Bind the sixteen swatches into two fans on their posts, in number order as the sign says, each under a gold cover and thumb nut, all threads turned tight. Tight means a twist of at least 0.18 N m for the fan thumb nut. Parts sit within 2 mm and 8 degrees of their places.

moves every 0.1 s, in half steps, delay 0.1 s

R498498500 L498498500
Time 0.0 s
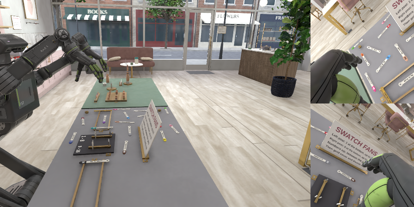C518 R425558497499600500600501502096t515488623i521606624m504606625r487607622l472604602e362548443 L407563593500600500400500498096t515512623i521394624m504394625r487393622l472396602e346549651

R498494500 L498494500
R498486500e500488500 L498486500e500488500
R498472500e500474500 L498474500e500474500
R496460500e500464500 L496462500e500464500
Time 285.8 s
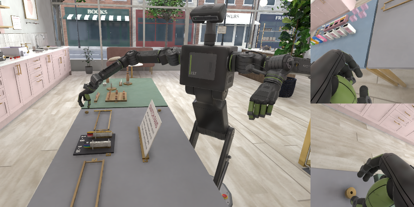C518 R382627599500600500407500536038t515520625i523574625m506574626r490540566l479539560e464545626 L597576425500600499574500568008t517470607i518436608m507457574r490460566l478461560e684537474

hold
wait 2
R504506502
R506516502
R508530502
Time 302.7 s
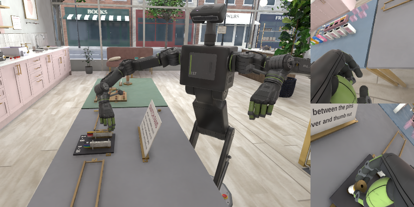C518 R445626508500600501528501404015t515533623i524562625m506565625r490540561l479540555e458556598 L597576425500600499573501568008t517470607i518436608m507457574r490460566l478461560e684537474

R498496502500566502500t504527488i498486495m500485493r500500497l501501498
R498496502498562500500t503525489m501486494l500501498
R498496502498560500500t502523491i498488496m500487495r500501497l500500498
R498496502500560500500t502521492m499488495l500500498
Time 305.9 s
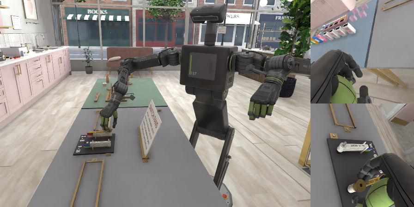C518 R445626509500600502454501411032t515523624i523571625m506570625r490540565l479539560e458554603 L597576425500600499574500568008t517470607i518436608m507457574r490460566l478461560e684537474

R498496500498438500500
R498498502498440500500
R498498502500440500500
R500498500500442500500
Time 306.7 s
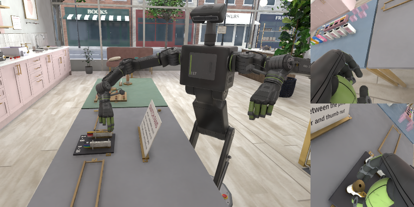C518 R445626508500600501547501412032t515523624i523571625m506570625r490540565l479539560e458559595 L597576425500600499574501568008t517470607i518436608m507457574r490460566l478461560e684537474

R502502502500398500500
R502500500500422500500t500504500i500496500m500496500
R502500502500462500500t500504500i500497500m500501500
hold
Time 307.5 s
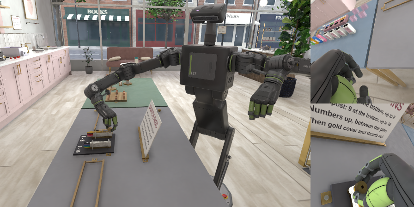C518 R445626509500600500586500449017t515532623i524562625m506565624r490540565l479539559e460562579 L597576425500600499574501568008t517470607i518436608m507457574r490460566l478461560e684537474

Rt502517494i498490496m499492497r500500497
R500496500t502520493i498489496m499491497r500500497l501501498
R500496498t502522492i498488496m499489496l501500498
Rt502525490i498487495m500488495r500500497l500500498
Rt502527489i497486495m500488495l500500498
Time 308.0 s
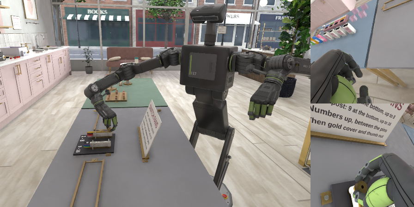C518 R445626508500600501586500449015t516532623i524560625m506564624r491540560l479540555e460562579 L597576425500600499574501568008t517470607i518436608m507457574r490460566l478461560e684537474

Rt502530487i497484494m500485494r499501497l500500498
R500494498t502529488m499486494l500501498
R500496498500512500500t502526490i497486495m499487495l500501498
R500496498500552502500t501524491i497488496m499489496r500501499
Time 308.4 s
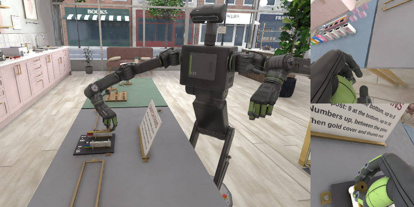C518 R445626508500600501584500446015t516532624i524560625m506564624r490541557l479541552e460562579 L597576425500600499574500568008t517470607i518436608m507457574r490460566l478461560e684537474

R500496498498588502500t501521492i497489496m500490496r500501499l500501499e491490592
R498496498496598500500t500518494i498490497m500492497r500501499
R496496500498590500500t500517495i498491497r500501499l500501499
R496496500498582502500t500515495m499493497r500501499
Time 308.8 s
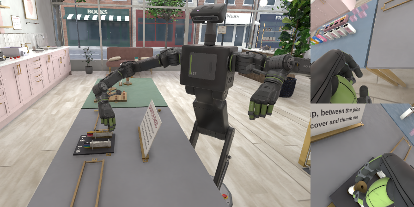C518 R445626508500600501536501407016t516532624i524561625m507564625r490542556l478542551e459560597 L597576425500600499574501568008t517470607i518436608m507457574r490460566l478461560e684537474

R496496500498574502500t500514496i498492497m499493498
R496496500498570500500m500494498
R496496502498566500500
R496496502498566502500
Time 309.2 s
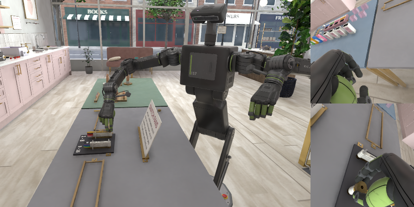C518 R446626508501600501486501401016t515531624i523560625m507564625r490543556l478542551e459557603 L597576425500600499573500568008t517470607i518436608m507457574r490460566l478461560e684537474

R496496504498570502500t500515495
R496496504498570500500
R496496504500580500500
R496496504500596502500t500515495m499492497
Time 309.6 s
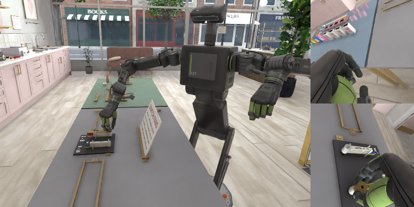C518 R446627507501600501438501422016t515532624i524561625m507565625r490543556l478542551e459561601 L597576425500600499574500568008t517470607i518436608m507457574r490460566l478461560e684537474

R496496504500606502500t501516495i499491497m499491497
R496496506500612502500t500515495m499492497e511540422
R496496506500614502500t501517495m499491497
R498496506500614500500
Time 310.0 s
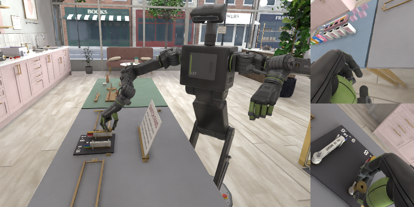C518 R445626507500600500400500491016t515531624i524560625m506565625r490543556l478542551e462570586 L597576425500600499574500568008t517470607i518436608m507457574r490460566l478461560e684537474

R500496508502588500500t500509498i499496499m500496499
R502496508502544500500t500500499i500501500m501500500
R502496508502512500500t500498500i500502500m500502500
Rt500496500i500504500m500504500
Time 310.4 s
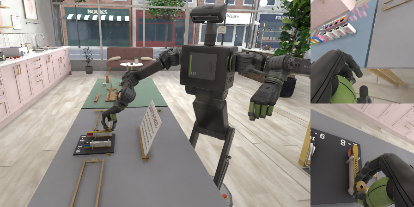C518 R445626507500600500405500531020t516529624i525563626m507566625r490543556l478542551e465574577 L597576425500600499574500568008t517470607i518436608m507457574r490460566l478461560e684536475

Rt499494500i500508500m500507500r500499502l500499501
Rt499494500i499508500m500503500r500498506l501497503
Rt500496500i499505500m500501500r500499504l500499504
Rt500499500i499501500l500499503
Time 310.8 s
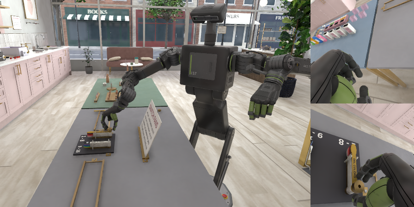C518 R445626508500600501405500531033t515523624i524571626m506571625r490541560l478540554e465574576 L597576425500600499574501568008t517470607i518436608m507457574r490460566l478461560e684537474

R500498502500474500500r500498503l500501504e489486522
R500496502500430500500r500498504l501499504
R500494504500400500500l501499504
R500496506500388500500r500500502
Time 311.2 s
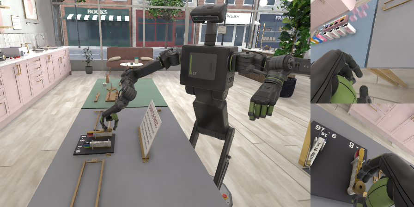C518 R445626507500600501401500488032t515523624i523571626m506571625r490539564l479539558e462569587 L597576425500600500574500568008t517470607i518436608m507457574r490460566l478461560e684537474

R502498504500388500500
R502498502500388498500r500501501e489452574
R502498502498398498500r500501501e490450552
R500496502498416500500
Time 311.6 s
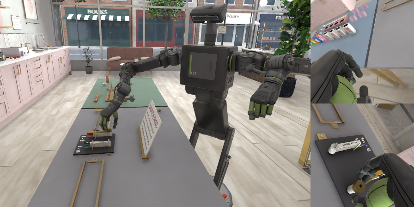C518 R445626508500600502439501421032t515523624i523571626m506571625r490540565l479539560e459560602 L597576425500600499574501568008t517470607i518436608m507457574r490460566l478461560e684536474

R500496502498428500500
R500496502498432500500
R498498502498434500500
R498498502500436500500
